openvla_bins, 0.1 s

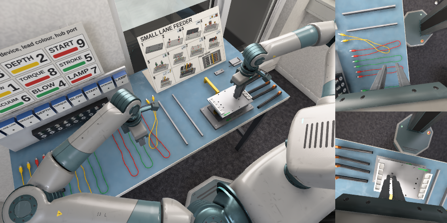R 347 -82 982, 4 53 85, -84 48 -26, 9. L -112 112 802, 4 52 85, 50 73 -47, 32. Base. Camera 1775, -4 -52 -85

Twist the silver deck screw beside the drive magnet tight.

128 128 128 130 150 164 0 128 128 128 128 128 128 63 128 128 128
